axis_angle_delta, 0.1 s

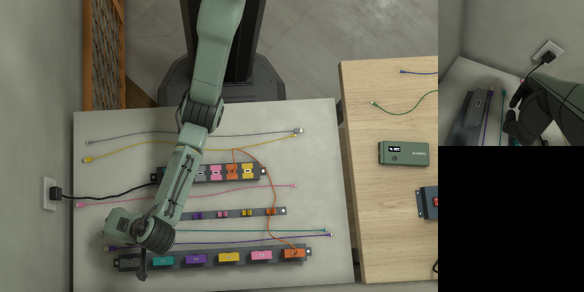R 579 -291 915, 6 8 -99, -38 -92 -10, 0, tips 22 43 128, 24 69 131, 8 52 89, -13 48 80. Base. Camera 617 -52 2269, -20 1 -98, 5 100 0

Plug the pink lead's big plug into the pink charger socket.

position: -0.9 -3.5 -0.9; rotation: -0.25 -0.14 -0.96 15.1; thumb: 0.0 0.0 0.0; index: 0.0 0.0 0.0; middle: 0.0 0.0 0.0; ring: 0.0 0.0 0.0
base: 0.0 0.0 0.0
